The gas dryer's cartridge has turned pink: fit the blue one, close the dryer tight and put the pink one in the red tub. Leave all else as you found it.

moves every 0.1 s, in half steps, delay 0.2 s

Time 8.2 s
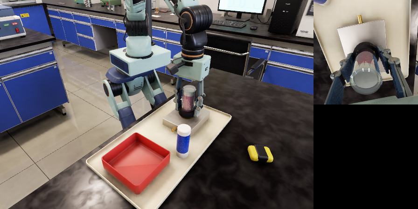C534 R526594389500600500417500556057e483480451

R498494499498396499500
R498494499499404497500
R498494499499440497500
hold
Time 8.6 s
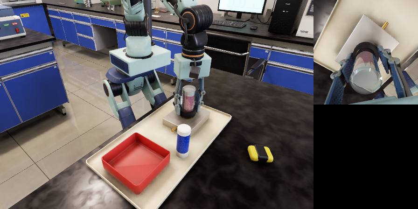C534 R526594389500600500402499479057e476483448

hold
hold
R500500500500500500500
hold
hold
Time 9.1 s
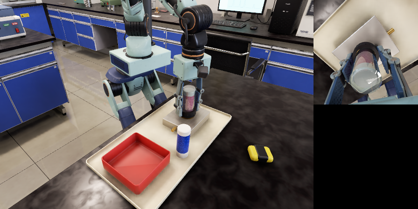C534 R526594389499600500411499454057e474484447

hold
R500500500500500500500
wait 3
R500500500500500500510
hold
hold
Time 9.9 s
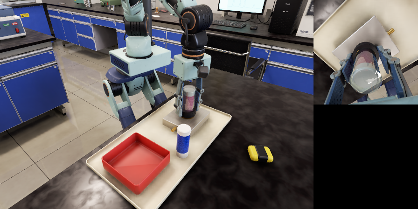C534 R526594389499600500411499454058e474484447

hold
R500500500500510500500
R500496500501550498500
R500494500501588498500
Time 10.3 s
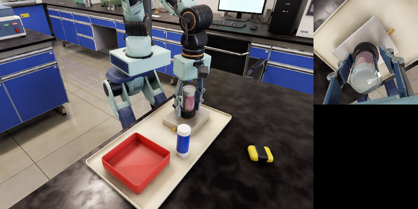C534 R526594389499600500411499454068e474484447

R500496500500600500500
R500500500502604501500
R500502500502606501500
R500500500502604501500
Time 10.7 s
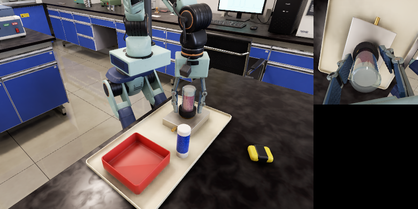C534 R526593389500600500402500517068e478482449

R500500500501604503500
R500500500501604503500
R502500501500602500500
R500500500500604500500
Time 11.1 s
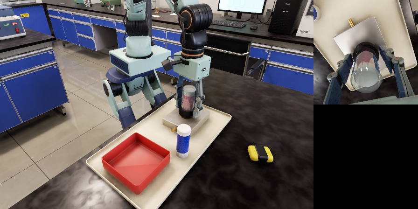C534 R526593388500600500444500583068e484480452

R500500500502604501500
R500502500502604501500
R500502500502604501500
R500500500502604501500
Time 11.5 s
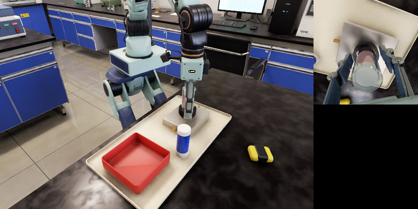C534 R526593388500600500511500599068e490479455

R500500500499604502500
R500500500499604502500
R500500500502604501500
R500500500502602501500
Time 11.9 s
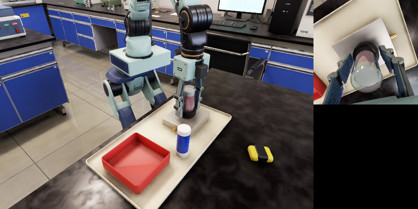C534 R526593388500600500579500562068e495478457

R500500500502602501500
R499500502500604500500
R500502500500602500500
R500500500502604501500
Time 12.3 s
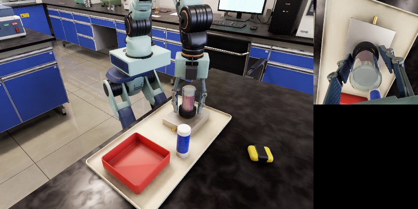C534 R526593388500600500597500477068e501478459

R500500500502604501500
R500502500499604502500
R500502500501602503500
R500500500502604501500
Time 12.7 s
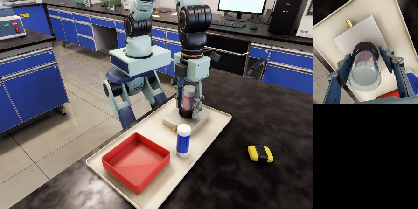C534 R526593388501600500559500419068e506479461

R500500500500604500500e517504507
R500500500500604500500
R500500500502604501500
R502500501501602503500
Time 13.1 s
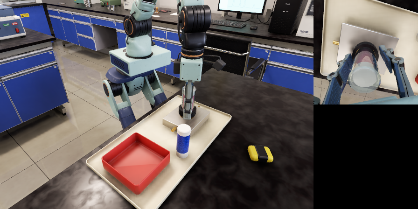C534 R526593389501600500484500401068e511480463

R500502500501602503500
R500500500500594500500
R500500500500554500500
R500500500500516500500
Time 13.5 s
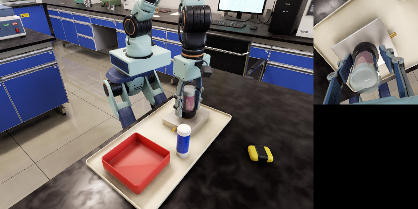C534 R526593388500600500413500451068e517482465

hold
R498500499500500500460
R500500500500500500460
R500500500500500500460
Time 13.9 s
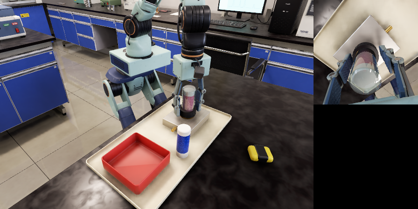C534 R526593388501600500407500464068e519483466

R500500500499498502460
R500500500499500502490
R500500500500500500490
R500500500500490500490
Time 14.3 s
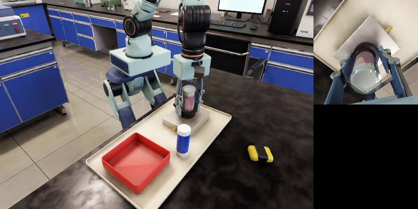C534 R526593389500600500407500464057e519482466

R500500500500452500500
R500500500500414500500
R500500500500398500500
R498500499498396499500
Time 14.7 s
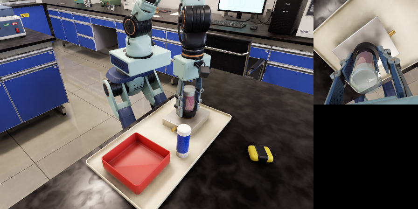C534 R526593389500600500418500442057e517482465

R498500499498396499500
R498500499498398499500
R498500499498398499500
R498500499498396499500
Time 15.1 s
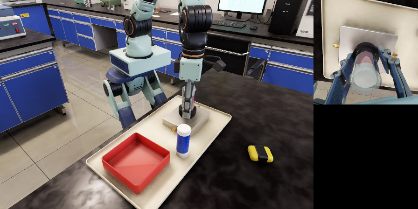C534 R526593389500600500485500401057e512480463

R498500499499396497500
R498500499499396497500
R498500499499398497500
R498500499499396497500
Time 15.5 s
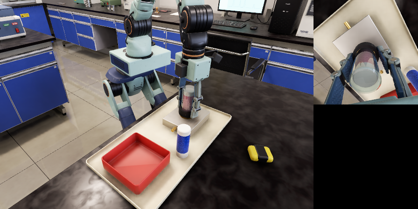C534 R526593389500600500552500415057e506479461

R498500499499396497500
R498500499499398497500
R499500497499396497500
R499500497501394496500
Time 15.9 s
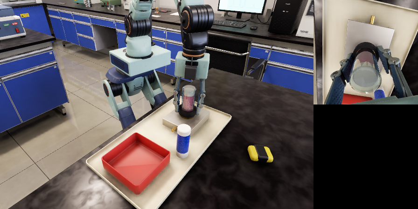C534 R526593389499600500599501487057e501479459

R499500497501396496500
R499500497501398496500
R501500498501398496500
R501500498501398496500
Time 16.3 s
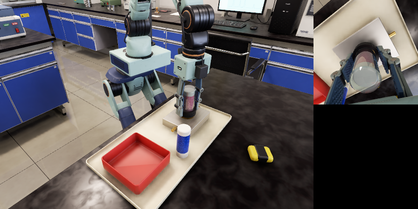C534 R526593389498600500584502554057e496478457

R501500498501396496500
R501498498502396497500
R501498498502396497500
R501498498502398497500
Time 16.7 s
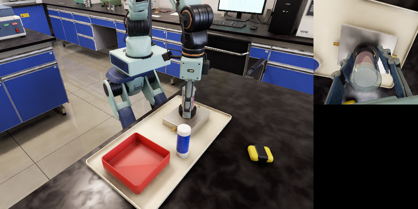C534 R526593389499600499509502600057e491478456

R501498498503396499500e466508482
R501498498501396498500
R500498500501396498500
R500498500501396498500
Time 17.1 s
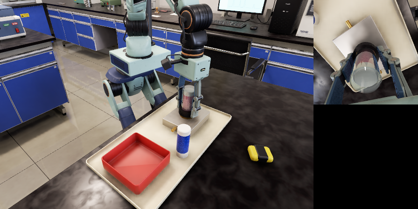C534 R526593389500600499444501583057e485479453

R500498500501398498500
R500498500500396500500
R500498500500396500500
R500498500500406500500
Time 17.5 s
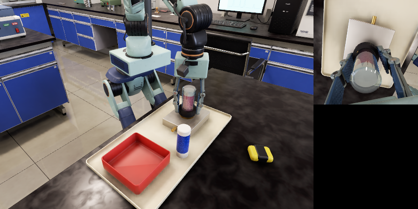C534 R526593389500600500402500518057e479481450

R500498500500446500500
R500498500500482500500
hold
hold
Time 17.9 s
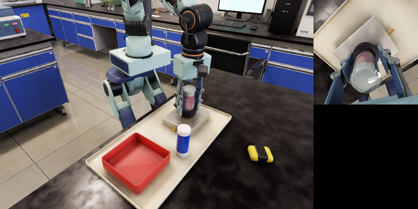C534 R526593389500600500411500455057e474484447

R500498500500502500510
hold
hold
hold
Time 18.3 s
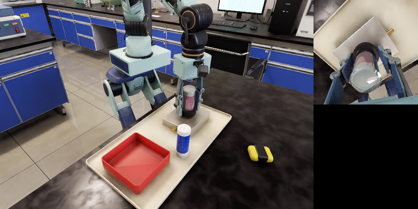C534 R526593388500600500411500455063e474484447

R499500502500510500500
R500500500500548500500
R500500500500586500500
R500502500500602500500
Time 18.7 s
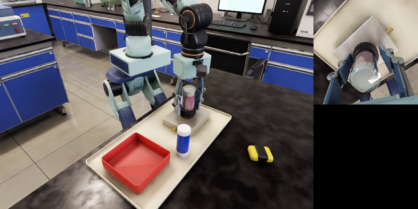C534 R526593389500600500407500462067e474483447

R500500500502602501500
R500500500502604501500
R500500500500604500500
R500500500500604500500
